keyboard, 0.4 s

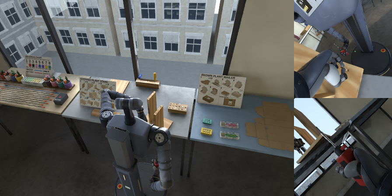R -54 1600 920, -38 -7 92, 90 -27 35, 0, tips 24 33 125, 21 47 113, 6 33 95, -8 32 95, -26 44 104. L -155 1377 1128, 0 100 0, -25 0 97, 0, tips 17 -36 106, 19 -54 109, 7 -45 65, -10 -43 58, -22 -42 52. Base. Camera 2225, -5 67 74, 100 8 0

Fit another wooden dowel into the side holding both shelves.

L> f7 k2 l1 thumb 1 -9 -5 index 2 7 -5 middle 0 1 1 ring 0 1 1 little 1 1 1
